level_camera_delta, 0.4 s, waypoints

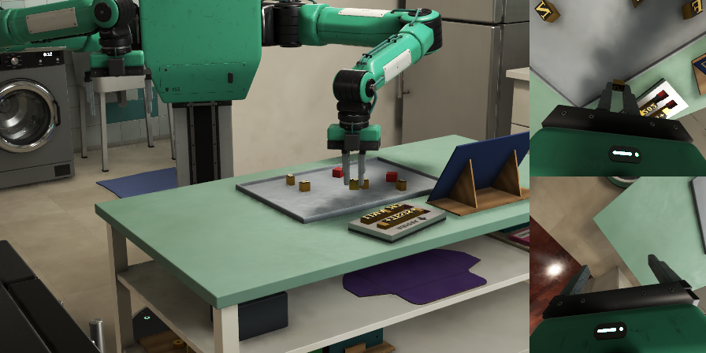R -319 350 1696, 0 100 0, 99 0 12, 110. L 186 522 1694, 1 100 0, 97 -1 -23, 20. Base. Camera 1450, -1 29 96, 100 2 0

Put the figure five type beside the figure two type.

R500500499 L533492483501412495480 B500500500
